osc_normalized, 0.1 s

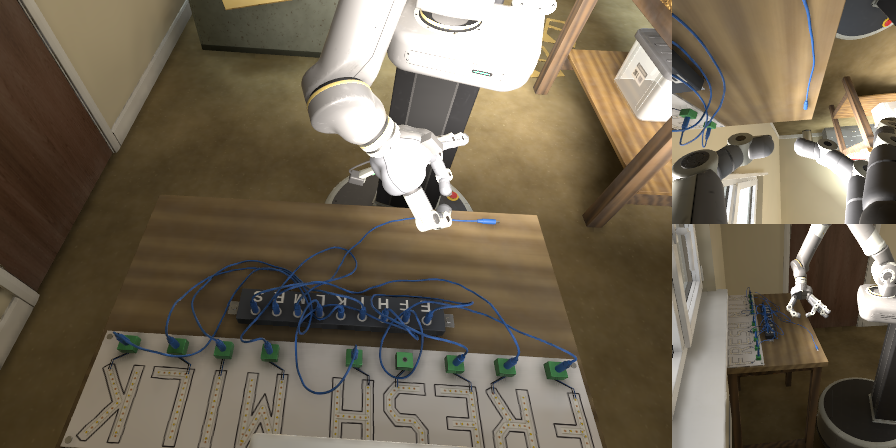R 431 97 122, -17 68 -71, -98 -16 8, 23, tips 0 -24 158, 30 119 162, 0 22 160, -30 124 158. Base. Camera 892 53 645, -54 -19 -82, -35 94 2

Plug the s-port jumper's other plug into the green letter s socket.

[-0.118, 0.125, -0.062, -0.018, 0.010, 0.060, 0.70, 0.000, 0.000, 0.000, 0.000, 0.000, 0.000, 0.000, 0.000, 0.000, 0.000, -0.006, 0.002, 0.000, 0.000, 0.000]
